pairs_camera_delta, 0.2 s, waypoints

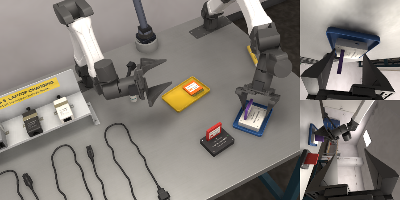R 50 -87 1046, 97 -21 -13, -25 -87 -42, 75. L 356 36 1123, -19 94 27, 86 29 -42, 75. Camera 918, -11 -67 -73

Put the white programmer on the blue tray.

R: position x=+0 y=+0 z=+0 | L: position x=-3 y=-20 z=-16 rotation rx=+0.4 ry=-0.1 rz=+0.0
